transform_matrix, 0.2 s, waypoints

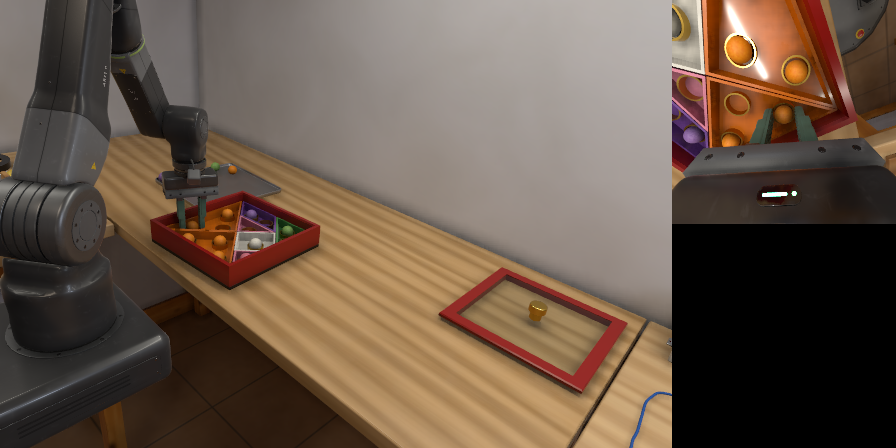R 389 177 34, 0 0 -100, -94 35 0, 31. Base. Camera -121 -704 538, 67 59 -44, 69 -72 9
matrix: -0.345 -0.939 -0.003 0.389 -0.939 0.345 0.000 0.177 0.001 0.003 -1.000 0.034; gripper: 0.031
base: 0.000 0.000 0.000

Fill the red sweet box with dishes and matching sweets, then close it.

matrix: -0.345 -0.939 -0.005 0.390 -0.939 0.345 0.000 0.177 0.002 0.004 -1.000 0.039
